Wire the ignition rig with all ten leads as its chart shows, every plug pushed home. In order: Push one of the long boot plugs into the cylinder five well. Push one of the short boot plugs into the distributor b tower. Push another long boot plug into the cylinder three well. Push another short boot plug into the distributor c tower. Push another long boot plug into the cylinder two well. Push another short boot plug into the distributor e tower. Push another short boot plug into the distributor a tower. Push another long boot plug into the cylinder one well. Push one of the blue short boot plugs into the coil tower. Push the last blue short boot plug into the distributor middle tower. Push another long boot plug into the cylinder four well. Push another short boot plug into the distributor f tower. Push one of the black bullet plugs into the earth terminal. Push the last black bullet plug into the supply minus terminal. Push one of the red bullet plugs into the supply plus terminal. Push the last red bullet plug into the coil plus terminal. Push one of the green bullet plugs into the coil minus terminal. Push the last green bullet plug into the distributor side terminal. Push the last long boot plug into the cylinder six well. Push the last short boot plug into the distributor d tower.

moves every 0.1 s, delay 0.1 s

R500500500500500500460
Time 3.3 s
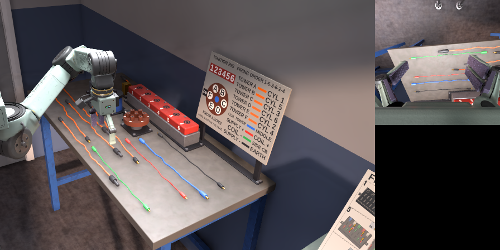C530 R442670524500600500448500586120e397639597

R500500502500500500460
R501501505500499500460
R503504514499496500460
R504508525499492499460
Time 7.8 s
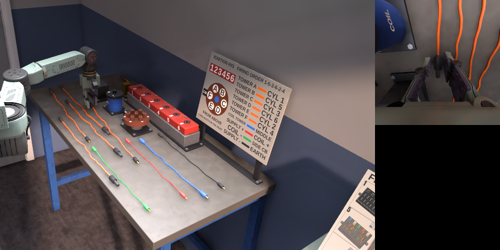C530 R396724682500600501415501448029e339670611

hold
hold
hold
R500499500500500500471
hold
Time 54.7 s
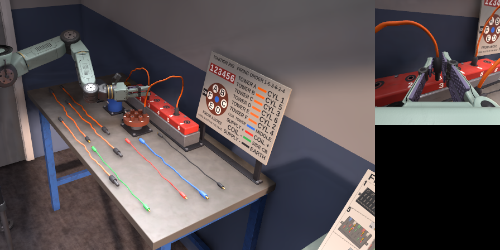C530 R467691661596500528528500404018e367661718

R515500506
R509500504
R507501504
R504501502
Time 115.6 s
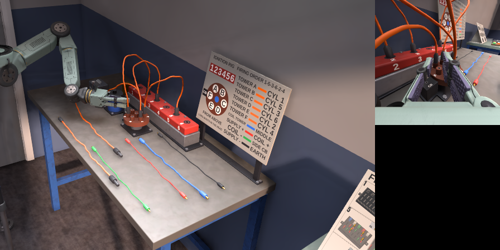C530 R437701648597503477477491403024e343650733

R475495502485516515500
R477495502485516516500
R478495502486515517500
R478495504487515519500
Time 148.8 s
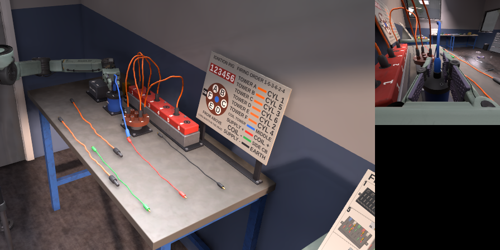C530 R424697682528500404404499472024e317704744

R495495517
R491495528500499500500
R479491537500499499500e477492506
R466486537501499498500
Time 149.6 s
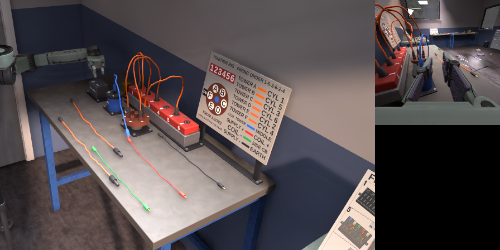C530 R397685696528503404404505472024e291700746

R436476485501504500500e447494492
R435475487499503503500e446494488
R436475489498501504500e444495483
R439475491497500504500e445496479
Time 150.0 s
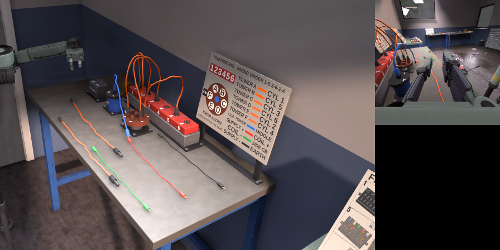C530 R371675690526503404403503474024e268698741

R450479492497499503500e452499478
R463484493497499502500e464500481
R477489495
R486494498
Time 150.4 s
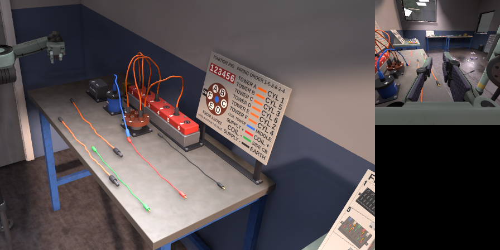C530 R354668687529501404404499471024e252697732

R494497499
R498499499500500500500
R500500499
hold
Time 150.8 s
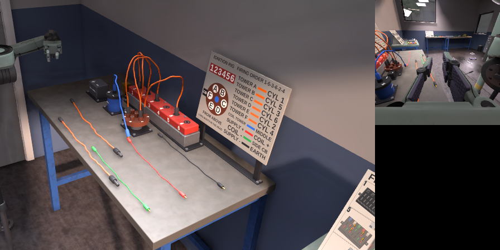C530 R352667686528501404404499472024e251697732

hold
B500499500
B500496500
B499493500
B499489500
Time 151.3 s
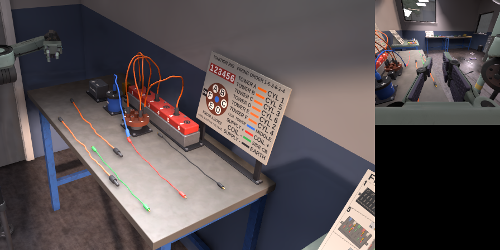C530 R353667686528501404404499472024e252697730

B498486500
B498483500
B498480500
B498477500
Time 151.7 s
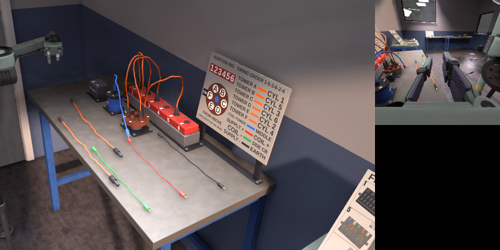C530 R355667680528501404404499472024e255697724

B497475500
B497472500
R500500500 B497469500
B497467500
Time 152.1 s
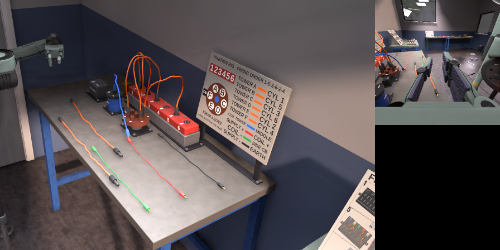C530 R360667670528501404404499472024e260697714

B496465500
B496463500
B496461500
B496460500
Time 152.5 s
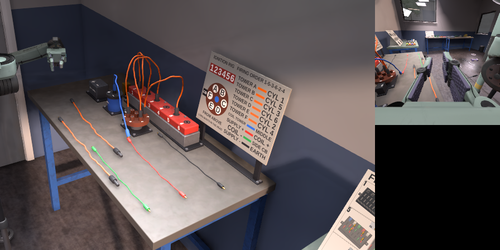C530 R367667656528501404404499472024e266697700

B495458500
B495457500
B495456500
B496454500
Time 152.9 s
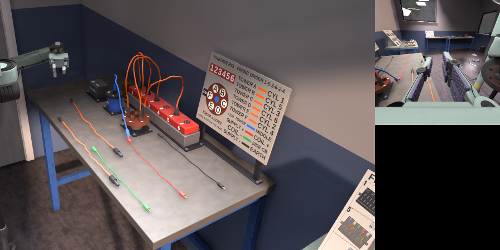C530 R374667640528501404404499472024e273697683

B495453500
B495454500
B495454500
B495452500
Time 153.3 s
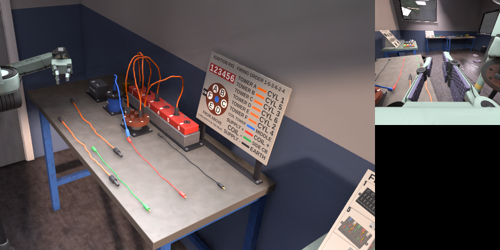C530 R382667622528501404404499472024e282697665

B495452499
B495453499
B495454500
B495455500
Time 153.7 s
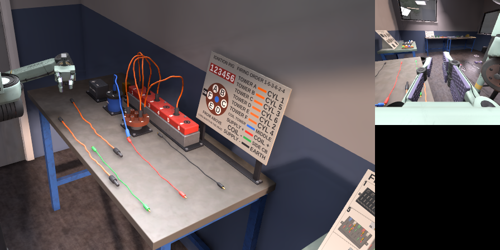C530 R391667604528501404404499472024e290697647

B496455500
B496456500
B496458500
B496461500
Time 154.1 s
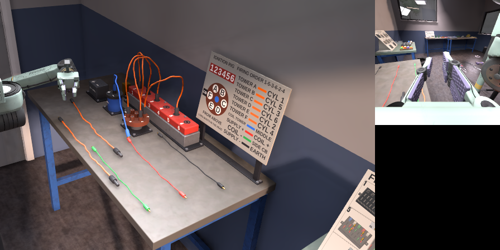C530 R399667587528501404404499472024e298697630

B496462500
B496464500
B496465500
B496468500
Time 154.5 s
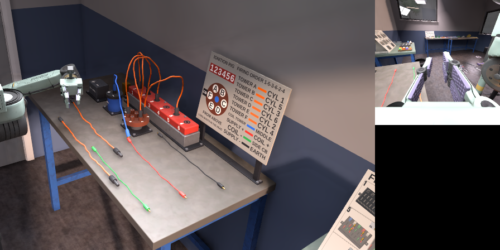C530 R405667573528501404404499472024e304697616

B497470500
B497473500
B498476500
B498478500
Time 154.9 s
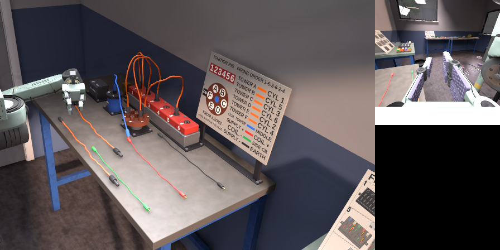C530 R410667562528501404404499472024e309697606

B498481500
B498484500
B499487500
B499490500
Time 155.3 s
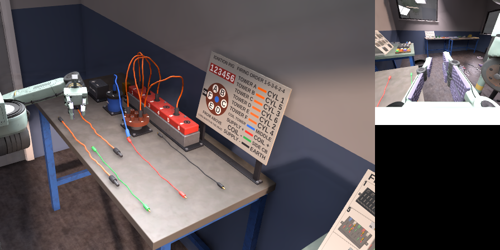C530 R413667554528501404404499472024e312697599

B499493500
hold
hold
hold
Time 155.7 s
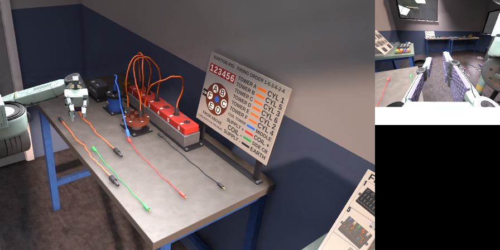C530 R414667552528501404404499472024e313697598

hold
hold
R503499500
R507499500501498500500
R515499500507491499500
